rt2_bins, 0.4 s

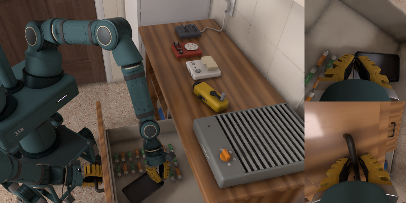R 501 -63 100, 66 67 -34, -24 -24 -94, 22. L 681 59 79, 42 -29 -86, -41 -91 11, 0. Camera 936 -397 944, -39 62 -68, 85 53 0

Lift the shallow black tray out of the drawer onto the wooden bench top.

0 128 128 128 128 128 128 197 109 142 188 128 129 158 255
